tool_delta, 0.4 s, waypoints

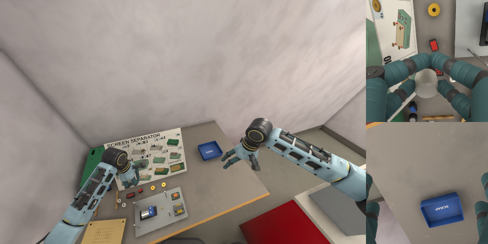R 257 524 282, 0 100 0, -100 0 0, 112, tips 19 -66 131, 19 66 131, -19 66 131, -19 -66 131. L -250 645 258, 7 100 2, 22 1 -97, 0, tips 19 9 127, 19 -4 125, -19 -19 131, -19 19 131. Base. Head 0 43. Camera 791, 0 68 73, 100 0 0

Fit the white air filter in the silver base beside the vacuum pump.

R500500500t500500500i500500500m500500500r500500500 L593554503485495433501t500497499i500503499m500521492r500481492 B500500500
